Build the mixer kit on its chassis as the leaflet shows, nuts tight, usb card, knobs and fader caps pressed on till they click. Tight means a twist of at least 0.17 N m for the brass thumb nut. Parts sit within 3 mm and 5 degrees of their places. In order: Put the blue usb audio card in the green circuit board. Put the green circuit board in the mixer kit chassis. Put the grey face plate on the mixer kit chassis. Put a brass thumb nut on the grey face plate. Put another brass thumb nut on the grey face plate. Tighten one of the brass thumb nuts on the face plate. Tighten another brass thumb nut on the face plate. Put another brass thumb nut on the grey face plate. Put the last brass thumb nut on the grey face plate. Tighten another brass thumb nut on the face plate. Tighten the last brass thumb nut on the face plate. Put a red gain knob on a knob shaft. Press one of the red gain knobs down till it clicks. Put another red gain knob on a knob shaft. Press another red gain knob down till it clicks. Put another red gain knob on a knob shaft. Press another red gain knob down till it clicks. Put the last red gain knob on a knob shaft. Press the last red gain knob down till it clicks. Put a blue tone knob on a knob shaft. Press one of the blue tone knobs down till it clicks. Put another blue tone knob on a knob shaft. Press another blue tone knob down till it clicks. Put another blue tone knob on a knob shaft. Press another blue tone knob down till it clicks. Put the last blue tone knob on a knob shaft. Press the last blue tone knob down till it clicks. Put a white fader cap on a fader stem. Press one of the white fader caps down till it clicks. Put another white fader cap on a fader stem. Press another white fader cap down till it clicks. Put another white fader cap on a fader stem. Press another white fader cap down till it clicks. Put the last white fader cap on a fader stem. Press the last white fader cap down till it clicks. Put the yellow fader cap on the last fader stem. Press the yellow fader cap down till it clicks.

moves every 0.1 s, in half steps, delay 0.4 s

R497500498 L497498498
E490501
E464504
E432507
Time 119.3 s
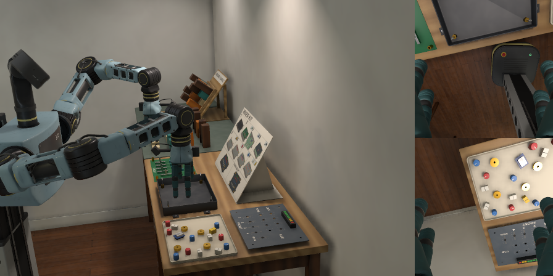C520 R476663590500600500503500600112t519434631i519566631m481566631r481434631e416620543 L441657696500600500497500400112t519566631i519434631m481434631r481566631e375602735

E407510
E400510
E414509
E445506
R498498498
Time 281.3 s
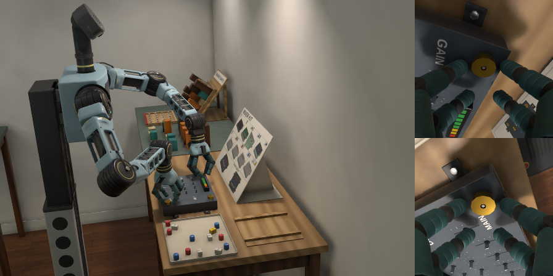C520 R454714668505598519404499527032t518475630i519524631m481519630r481481630e425654585 L484714723510598483586501551032t519524631i519476631m481481630r481520630e432629785

R526468473502514498500m500501500 L490452510500496500500m500499500
R544462454504524499500t500503500i500497500m500498500r500502500 L479428524502492500500t500502500i500498500m500497500r500503500
R563468431505534497500t500506498i500491497m500492498r500508498 L460412547504486503500t500514500i500486500m500485500r500515500
R578480416505542497500t500502500i500498500m500499500r500501500 L441406570505480503500t500524500i500476500m500476500r500524500e449444571
R588492406505548495500t500508498i500488497m500489497r500511497 L425418589507476505500e431448578
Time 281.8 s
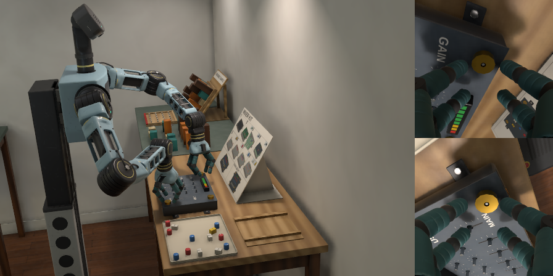C520 R455711666505598520404499529032t518476631i519524631m481523631r481476631e426653585 L484711724510598483586500551031t519524631i519476631m481477631r481523631e432629786

R591496402507550495500t500500501i500501501m500501501r500499501 L416440602509474508500e415460579
R591496402505550493500i500502501 L414466605508472510500i500494500e409474569
R591498400505548493500 L414486605508470510500
R590502400504548493500t500498500 L413496607508470510500
R590510400504550493500 L413500607506470509500
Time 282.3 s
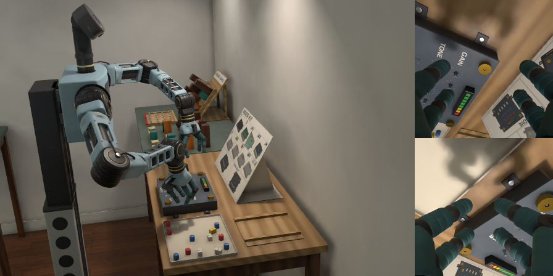C520 R472706649513597521417499556017t518483630i519516630m481517630r481483630e424641576 L473692738511599488578499563074t519546631i519456631m481456631r481544631e422618799

R582524406504546493500 L411500607506470509500
R575540413502542492500 L412500605506470511500
R557544432501534494500 L416500602508472512500
R538536453499524496500 L424502595506474509500
R521522476499514496500 L438502575505478507500
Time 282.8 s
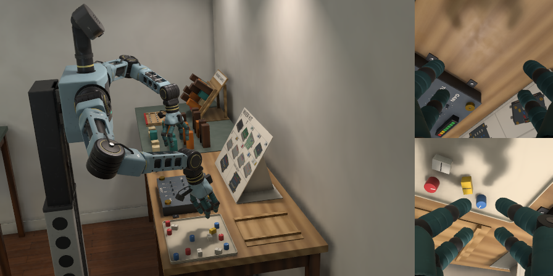C520 R494707626525595518445499583024t518480631i519520631m481520631r481480631e422632571 L454689762507600495561500579080t519548631i519452631m481453631r481547631e398614814

L454502554503484507500
L474500529
R498502500 L487500514
hold
hold
